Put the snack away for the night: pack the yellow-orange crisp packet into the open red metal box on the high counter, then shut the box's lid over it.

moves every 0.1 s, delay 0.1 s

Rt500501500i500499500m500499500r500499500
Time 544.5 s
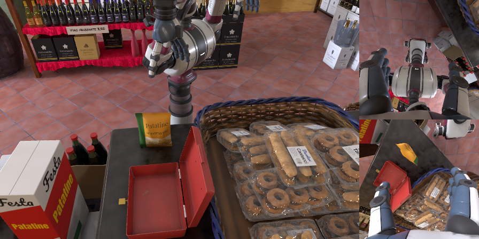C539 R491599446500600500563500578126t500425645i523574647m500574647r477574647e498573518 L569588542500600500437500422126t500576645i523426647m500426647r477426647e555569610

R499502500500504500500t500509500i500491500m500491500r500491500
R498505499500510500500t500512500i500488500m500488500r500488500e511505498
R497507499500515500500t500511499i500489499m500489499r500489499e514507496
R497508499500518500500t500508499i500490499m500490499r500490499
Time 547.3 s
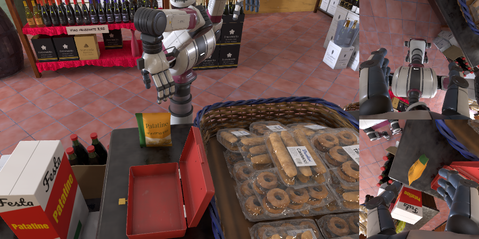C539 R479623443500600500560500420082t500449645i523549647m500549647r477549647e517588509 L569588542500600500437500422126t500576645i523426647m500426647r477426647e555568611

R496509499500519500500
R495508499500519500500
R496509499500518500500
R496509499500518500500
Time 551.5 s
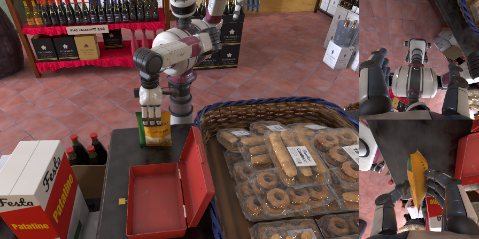C539 R475653442500600500500500400032t500473645i523520647m500523647r477523647e527604501 L569588542500600500437500422126t500576645i523426647m500426647r477426647e555568610

R500489497499500500500t500515496i500493498m500492498r500492498
R500471493496500500500t500513496
R501464481492499500500t500513496m500492498
R502468465488499499500i500492498
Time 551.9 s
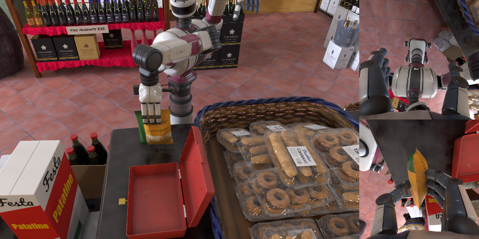C539 R475648440500600497500497400029t500476645i523521647m500522647r477522647e526602502 L569588542500600500437500422126t500576645i523426647m500426647r477426647e555569610

R502476453486499499500
R503481449486498499500
R503487450484498500500
R503495453482498499500
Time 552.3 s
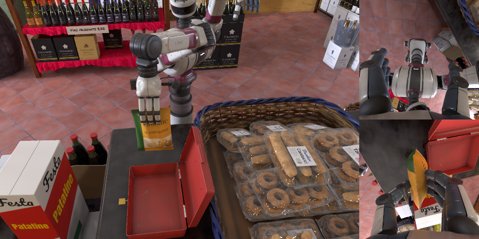C539 R476636422502598480502480402029t500475645i523520647m500522647r477521647e520599497 L569588542500600500437500422126t500576645i523426647m500426647r477426647e555568611

R503505457480498499500
R503513461479497499500
R503517465479497499500
R502518467480498499500
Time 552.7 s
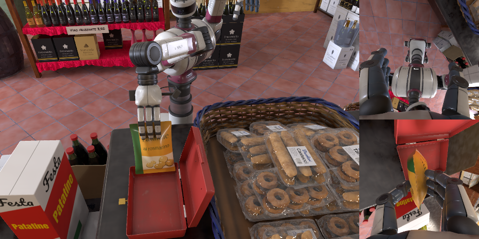C539 R478637403504589455505455411029t500475645i523520647m500522647r477521647e519602494 L569588542500600500437500422126t500576645i523426647m500426647r477426647e555568611

R501518469481498499500
R501517471482498500500
R501514475484499500500
R501511481487499500500
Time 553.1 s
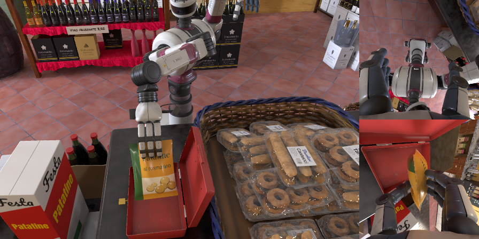C539 R479644389507574433507432427029t500475645i523520647m500522647r477521647e521606493 L569588542500600500437500422126t500576645i523426647m500426647r477426647e555568610

R500508489492499500500
R499504496496500500500
R500501499
hold
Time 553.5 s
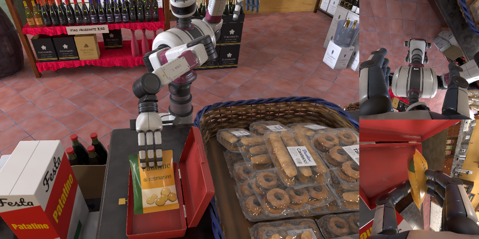C539 R479647383508565424507424436029t500476645i523520647m500522647r477521647e522609491 L569588542500600500437500422126t500576645i523426647m500426647r477426647e555568610

hold
hold
R502509494501499502500
R503519489501499505500
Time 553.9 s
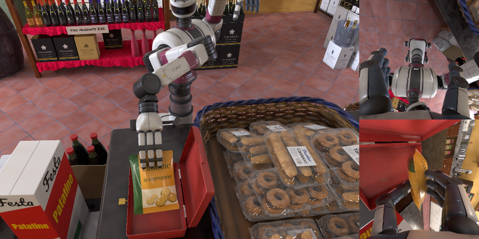C539 R479647383508565424508424436029t500476645i523520647m500522647r477521647e522609491 L569588542500600500437500422126t500576645i523426647m500426647r477426647e555568610

R503523488501499505500
R503521490
R501517493500500501500
R500513496
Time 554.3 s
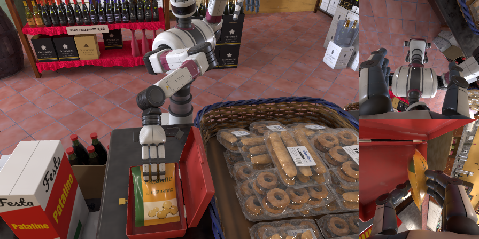C539 R480656378505566425512425435029t500476645i523520647m500522647r477521647e522614488 L569588542500600500437500422126t500576645i523426647m500426647r477426647e555568610

R500508498
hold
R500500500
hold
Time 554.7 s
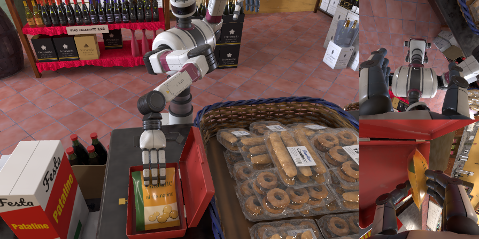C539 R480659377505566425513425435029t500475645i523520647m500522647r477521647e522616487 L569588542500600500437500422126t500576645i523426647m500426647r477426647e555568610

R500501501t500510497i500494498m500494499r500495499
R500504504502500500500t500503499i500498499m500498499r500498499
R500508507503500500500t500499500i500501500m500501500r500501500
R499511509503500501500t500498500i500502500m500502500r500502500
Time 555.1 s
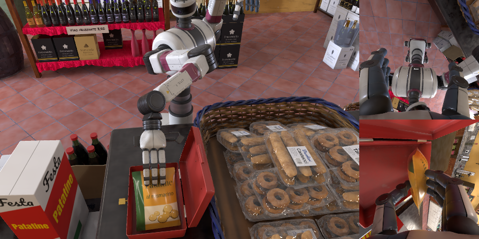C539 R480660378505567426512426434030t500475645i523521647m500522647r477521646e522616487 L569588542500600500437500422126t500576645i523426647m500426647r477426647e555568610

R499512510503500501500t500497500i500503500m500504500r500504500
R500512510504500500500t500496500i500505500m500505500r500505500
R500512511504500500500t500489500i500513500m500512500r500512500
R499510511504500500500t500488500i500513500m500512500r500512500
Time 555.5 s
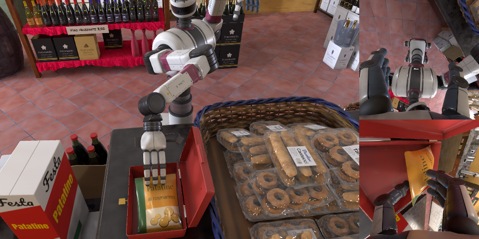C539 R480665383504571429513429430038t500471645i523525647m500527647r477526647e524617488 L569588542500600500437500422126t500576645i523426647m500426647r477426647e555568610

R499507511505500501500
R499498511506500501500m500504500r500505500
R499489512507500501500t500498500
R499484512508500500500t500500499
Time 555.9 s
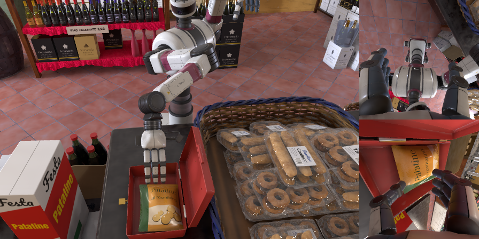C539 R479667388504576435514435425058t500461645i523536647m500537647r477536647e525616489 L569588542500600500437500422126t500576645i523426647m500426647r477426647e555569610

R498484510508500501500t500501500
R499491506
R500497502502500500500
hold
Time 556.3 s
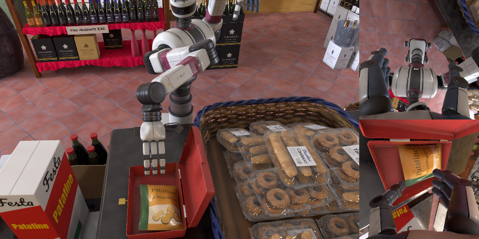C539 R479662391503581441514442420057t500462645i523536647m500537647r477537647e524613490 L569588542500600500437500422126t500576645i523426647m500426647r477426647e555568610

hold
R503488498499495503500t500504500i500497500m500496500r500496500
R506477497499490506500i500498500m500498500r500498500
R509475496498487508500t500503500i500497500m500497500r500497500
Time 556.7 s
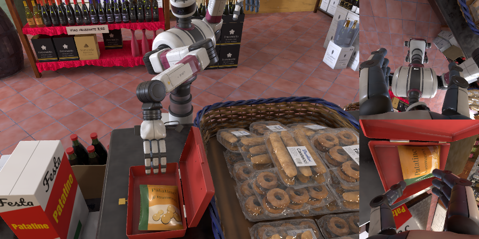C539 R480658391504581441520442421054t500463645i523535647m500535647r477535647e523612491 L569588542500600500437500422126t500576645i523426647m500426647r477426647e555569610

R510478496498485508500t500505500i500497500m500497500r500498500
R510480495498483509500t500501500i500499500m500499500r500499500
R510481495498483509500i500499500r500499500
R510481495498483509500
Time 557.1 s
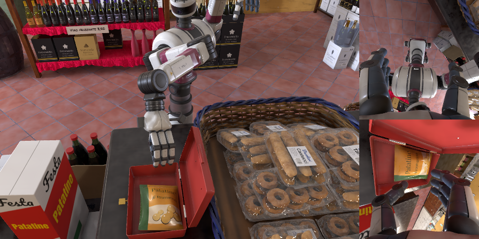C539 R484649389507580440545444430049t500466645i523533647m500533647r477534647e522608492 L569588542500600500437500422126t500576645i523426647m500426647r477426647e555568610

R510480495498484509500
R510481495498484510500
R510481495498484509500
R510481495498483509500
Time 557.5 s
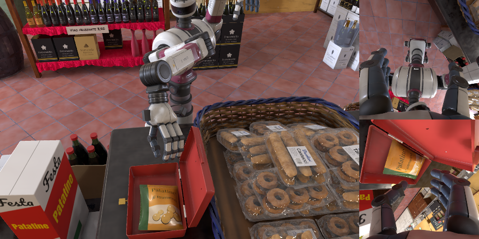C539 R489641387510579440567450445050t500466645i523533647m500533647r477533647e520606492 L569588542500600500437500422126t500576645i523426647m500426647r477426647e555568610

R510481496498483509500
R510480496498484509500
R511480495498484509500
R511481495498483509500
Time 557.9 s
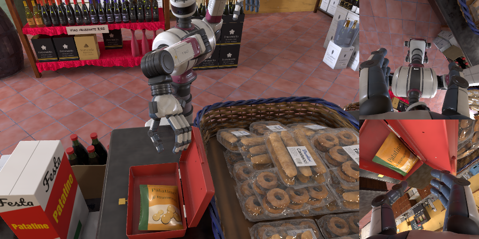C539 R493632385514579441585459465050t500466645i523533647m500533647r477533647e516603491 L569588542500600500437500422126t500576645i523426647m500426647r477426647e555568610

R513483496498483509500
R523489498497484509500
R534497501498484509500
R544504503498484509500
